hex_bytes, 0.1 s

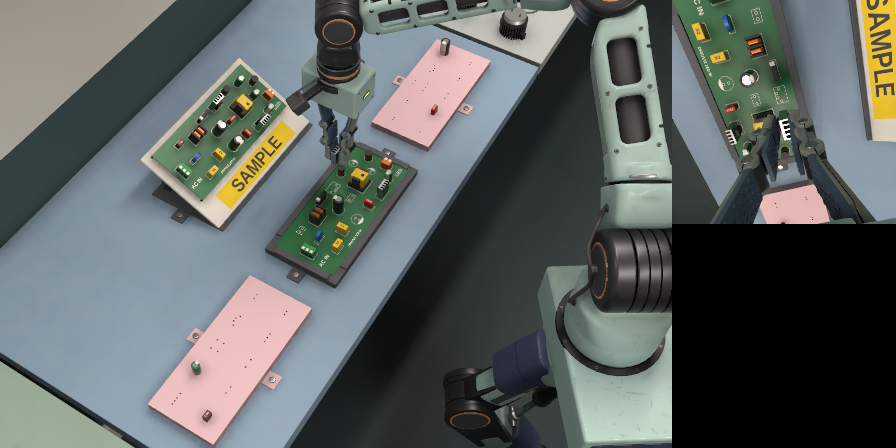R 4 1056 915, 0 100 1, -85 0 53, 13. Base. Camera 1158, 0 81 59, 100 0 0

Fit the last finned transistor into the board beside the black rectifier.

839805853800800800F29800800800
